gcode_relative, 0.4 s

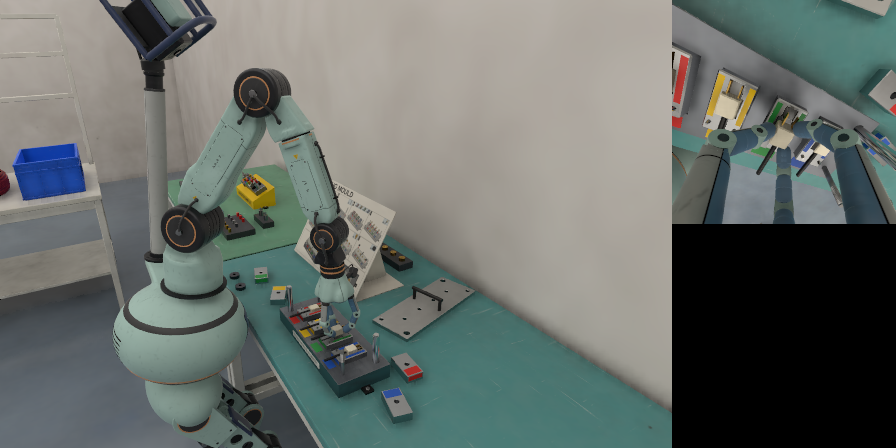R 237 -258 79, 1 -8 -100, -4 -100 8, 24, tips 0 -19 146, 18 10 146, -18 10 146. Base. Camera -212 -1094 765, 44 81 -39, 88 -48 -2

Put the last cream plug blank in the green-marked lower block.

G91 G1 X0.3 Y-0.1 Z-7.4 A0.0 B0.1 C-0.1 S9.2
